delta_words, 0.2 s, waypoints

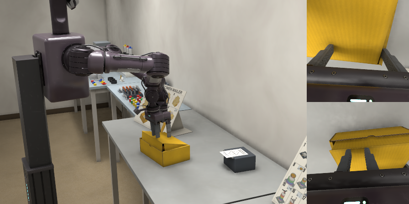R -13 665 1784, 6 100 4, -48 0 87, 29. L 29 712 1924, 6 99 -12, -45 13 89, 108. Base. Camera 813, -1 27 96, 100 4 0

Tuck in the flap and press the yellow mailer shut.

R right 5 down 26 away 6 tipnear 2 tipleft 2 L left 6 up 10 away 7 tipaway 0 open 1 B500500500
